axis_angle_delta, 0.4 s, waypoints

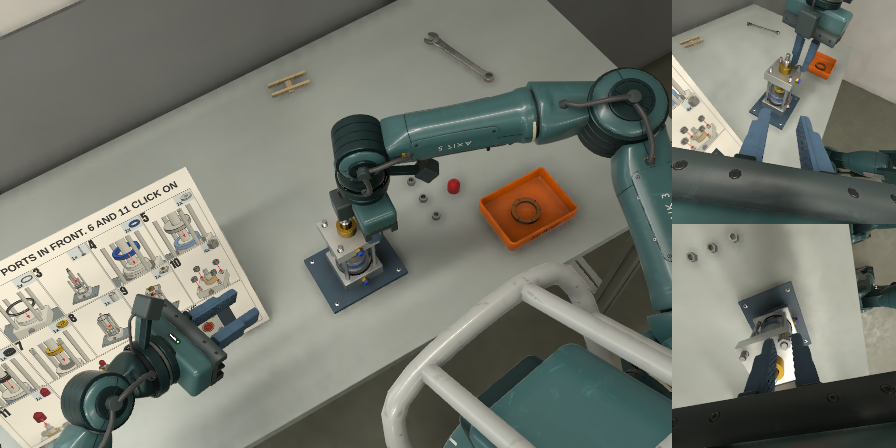R 466 -36 158, 0 0 -100, -99 12 0, 18. L 418 180 228, 31 -83 -47, -94 -35 -1, 30. Base. Camera 43 138 1019, 46 -14 -88, -47 -88 -11

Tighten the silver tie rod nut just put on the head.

right position: 0.0 0.0 1.0; rotation: -0.01 -0.01 1.00 39.9
left position: 0.0 0.0 0.0
base: 0.0 0.0 0.0
